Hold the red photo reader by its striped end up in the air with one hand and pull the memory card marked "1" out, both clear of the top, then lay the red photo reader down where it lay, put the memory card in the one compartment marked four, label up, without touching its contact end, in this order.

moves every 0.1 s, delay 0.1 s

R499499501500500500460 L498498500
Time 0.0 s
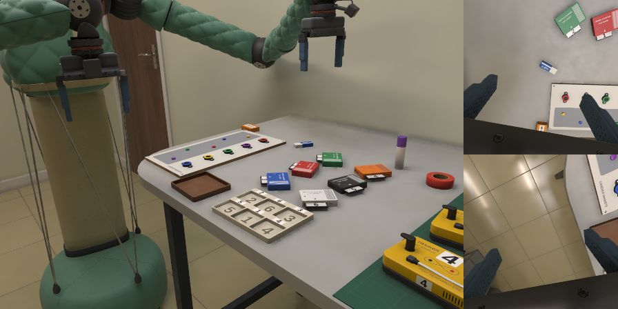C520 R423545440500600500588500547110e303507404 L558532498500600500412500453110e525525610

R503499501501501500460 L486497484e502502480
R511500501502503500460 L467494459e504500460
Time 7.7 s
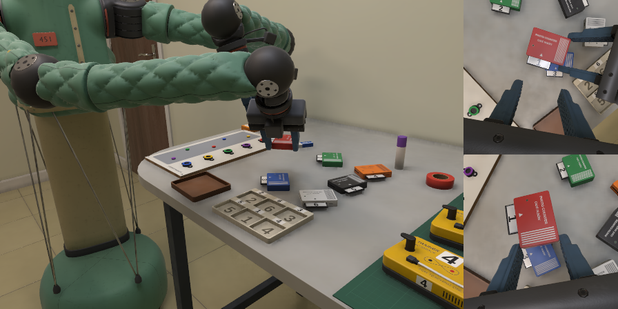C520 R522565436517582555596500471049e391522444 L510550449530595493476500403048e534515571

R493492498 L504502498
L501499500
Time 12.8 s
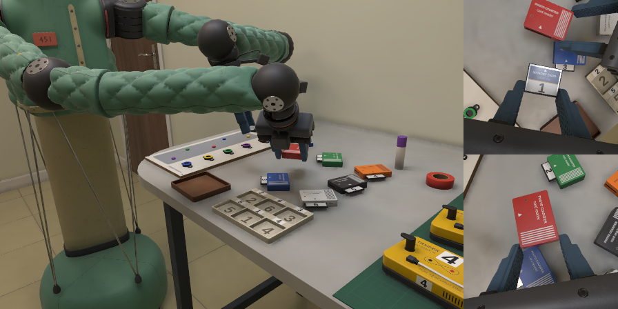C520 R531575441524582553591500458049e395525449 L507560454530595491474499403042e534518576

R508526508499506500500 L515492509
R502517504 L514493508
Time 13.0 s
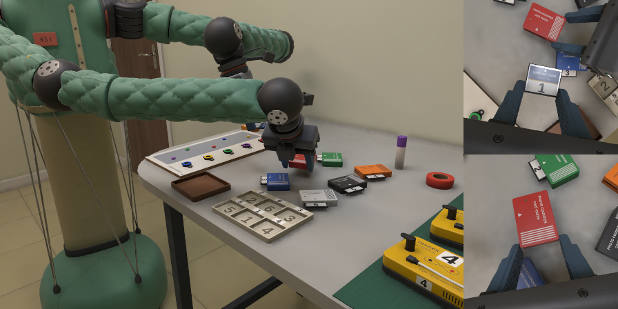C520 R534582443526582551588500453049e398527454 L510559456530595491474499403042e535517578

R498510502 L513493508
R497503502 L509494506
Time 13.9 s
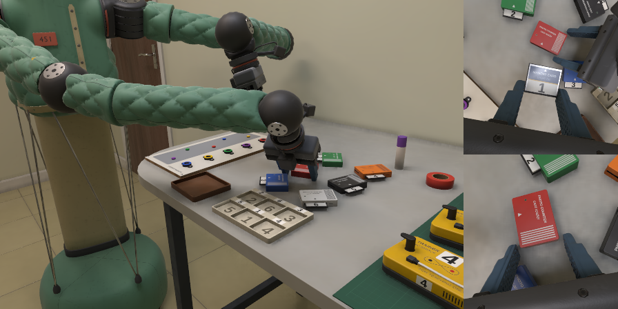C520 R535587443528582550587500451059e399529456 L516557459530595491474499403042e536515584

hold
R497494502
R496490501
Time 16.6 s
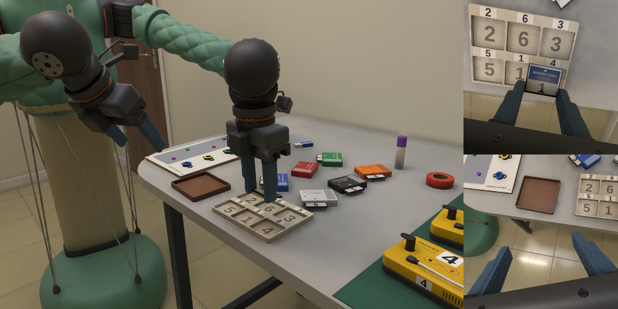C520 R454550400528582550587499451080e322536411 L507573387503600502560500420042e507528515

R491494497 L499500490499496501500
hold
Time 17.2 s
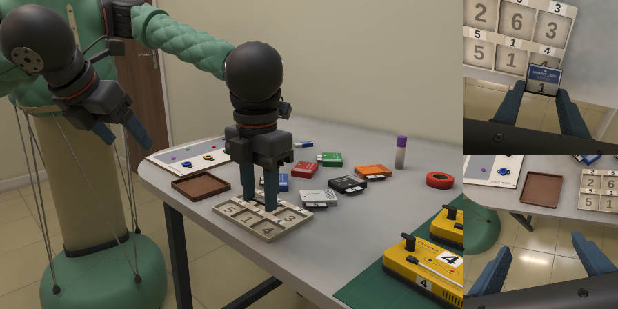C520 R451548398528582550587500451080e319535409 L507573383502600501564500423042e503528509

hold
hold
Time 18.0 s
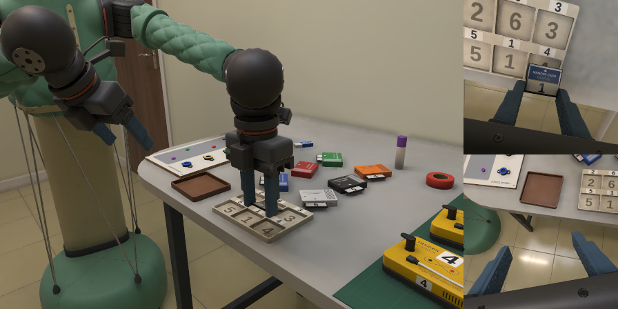C520 R451549399528582550587500451080e319535410 L507577383502600502564500423042e503530509

L500513502
L499511501
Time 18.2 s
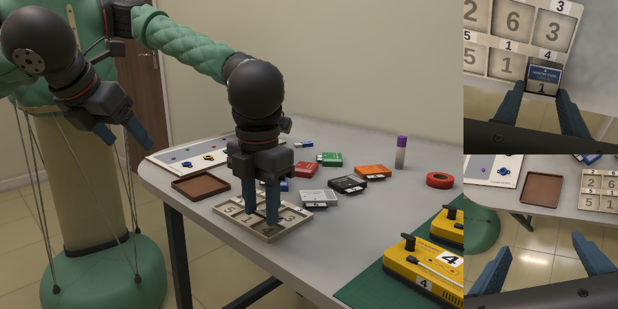C520 R451549399528582550587500451080e319535410 L507581383501600501565500424042e503532510

L499508501
L499504501
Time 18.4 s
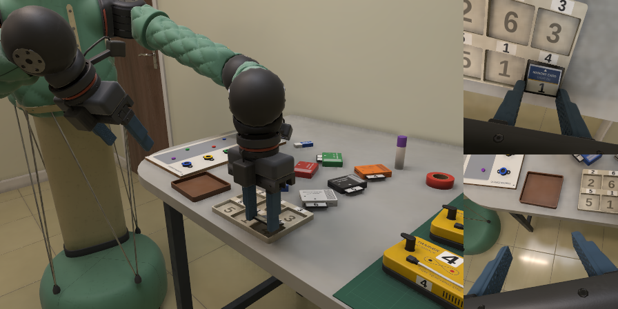C520 R451549399528582550587500451080e319535410 L508584383501600501565500424042e502533510

L499502501e493498490
hold
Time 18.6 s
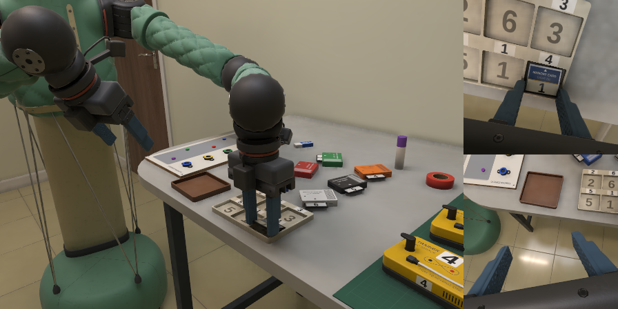C520 R451549399528582550587500451080e319535410 L508585383501600501565500424042e502534511

L499499500500500500510
hold
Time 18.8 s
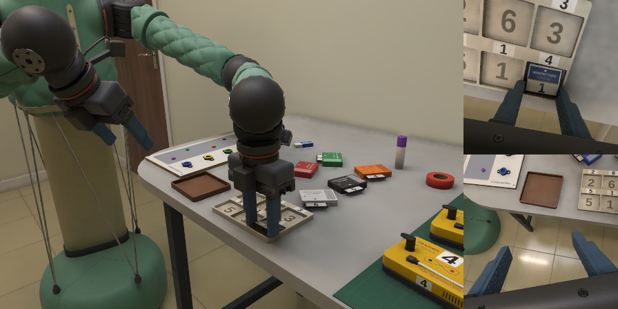C520 R451549399528582550587500451080e319535410 L508586383502600501565500424042e502533511

hold
hold
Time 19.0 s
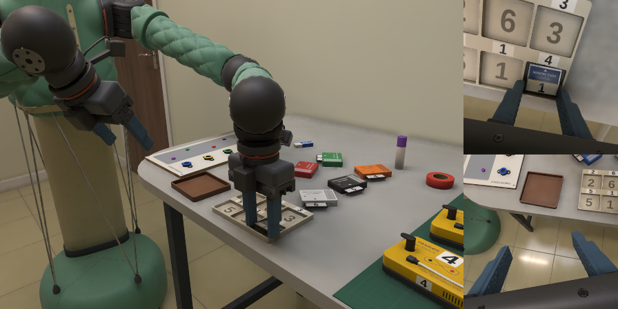C520 R451549399528582550587500451080e319535410 L508586383501600501565500424052e502533510

hold
hold
L499493501
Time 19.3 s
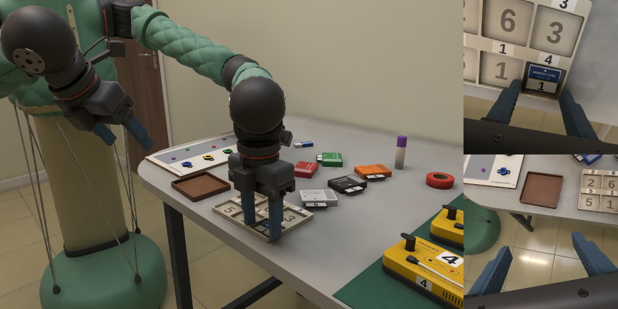C520 R451549399528582550587500451080e319535410 L508586383501600501565500424052e502533510

L499487501
L499475501
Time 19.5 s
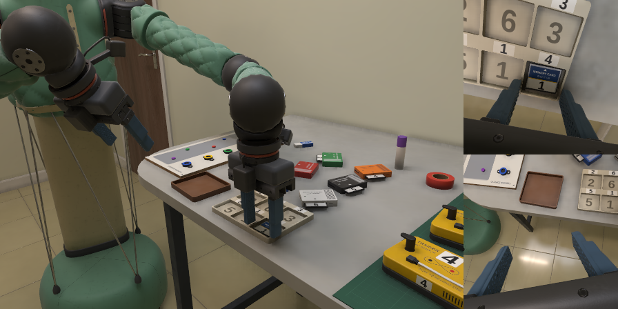C520 R451549399528582550587500451080e319535410 L508585383501600501565500424052e502533510

L498464501500500500528
L499455501
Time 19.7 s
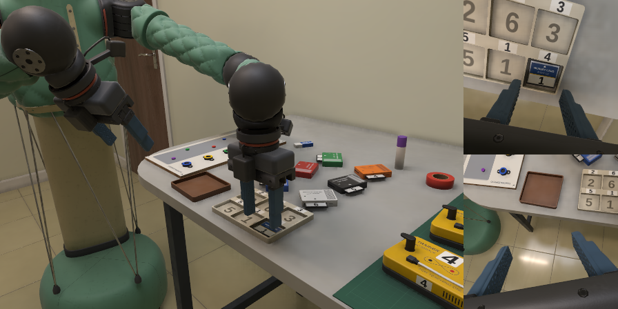C520 R451549399528582550587500451080e319535410 L508579383501600501565500424052e503532510

L499453500e498479487
L499460500
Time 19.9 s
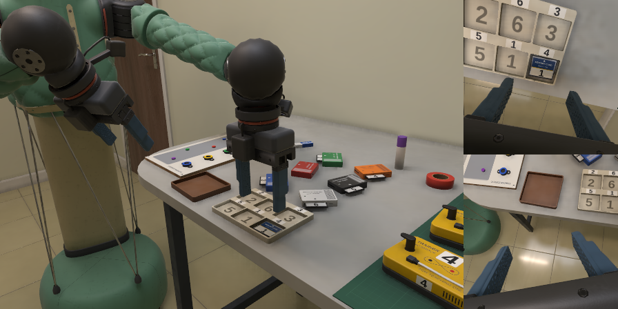C520 R451549399528582550587500451080e319535410 L508570383501600501565500424080e504529510

L498475501
L499487501
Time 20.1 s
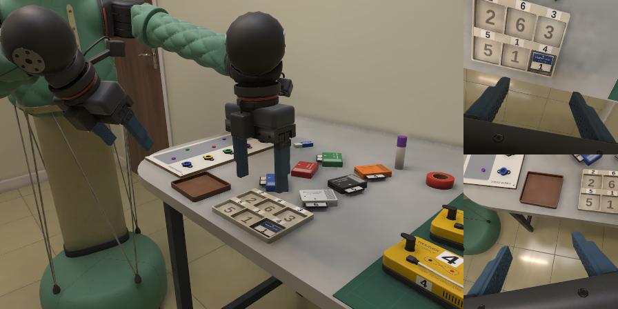C520 R451549399528582550587500451080e319535410 L508563383501600501565500424080e505524510

hold
hold
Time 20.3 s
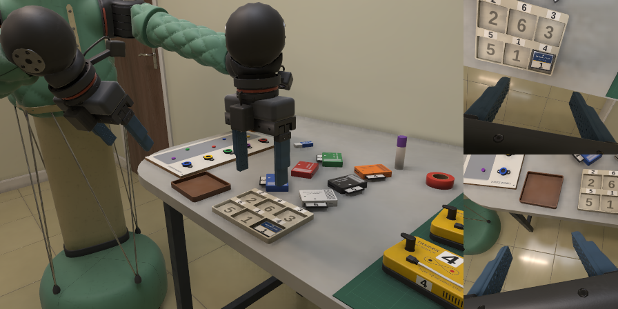C520 R451549399528582550587500451080e319535410 L508561383501600501565500424080e505523509

hold
hold
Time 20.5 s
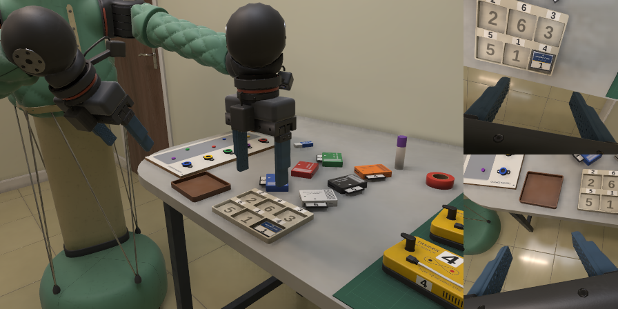C520 R451549399528582550587500451080e319535410 L508561383501600501565500424080e505523509

hold
hold
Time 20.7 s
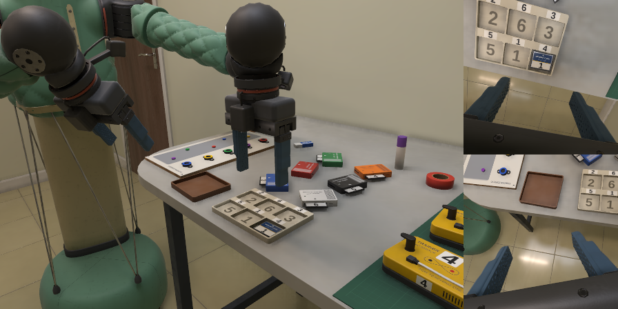C520 R451549399528582550587500451080e319535410 L508561383501600501565500424080e505523509

hold
hold
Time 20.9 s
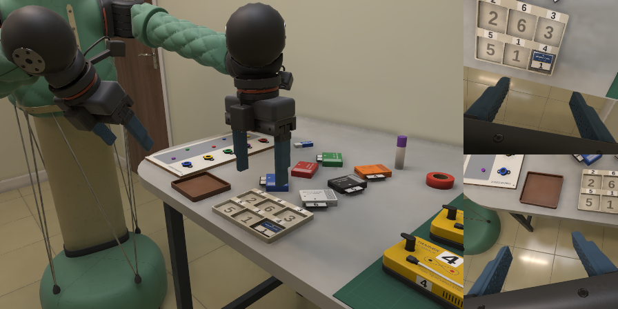C520 R451549399528582550587500451080e319535410 L508561383501600501565500424080e505523509

hold
hold
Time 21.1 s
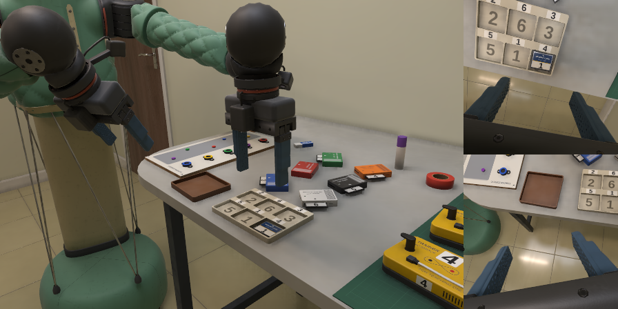C520 R451549399528582550587500451080e319535410 L508561383501600501565500424080e505523509

done
